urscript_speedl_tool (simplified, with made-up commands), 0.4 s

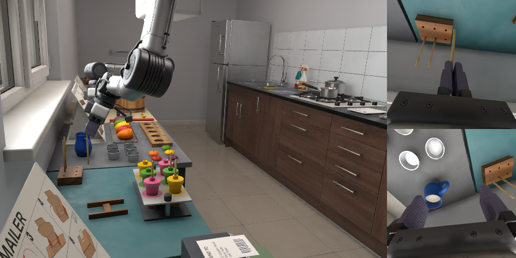R -391 277 1325, 3 99 -15, 12 -15 -98, 94. L -340 287 1070, -43 90 -9, 21 0 -98, 5. Base. Camera 1262, 1 24 97, 100 -4 0

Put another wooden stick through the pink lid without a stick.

right: speedl(in_tool([0.000, 0.000, 0.000, 0.00, 0.00, 0.00]), a=5)
right: rq_move(0)
left: speedl(in_tool([0.169, 0.051, -0.127, 0.00, 0.00, 0.00]), a=5)
left: rq_move(255)
set_base([0.000, 0.000, 0.000])
